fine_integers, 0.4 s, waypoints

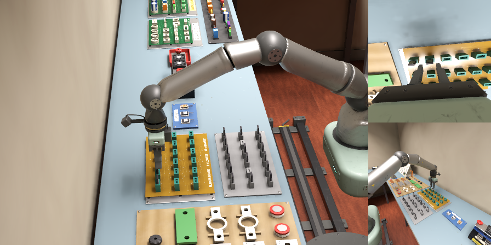R 695 124 884, 0 0 -100, 1 -100 0, 34. Base. Camera 632 1659 1984, -1 -85 -53, -100 4 -4
69481,12356,88421,31404,108,-10,3376,0,0,0

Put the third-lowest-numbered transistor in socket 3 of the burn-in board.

53644,14671,88718,31399,113,-24,3376,2,-9,0
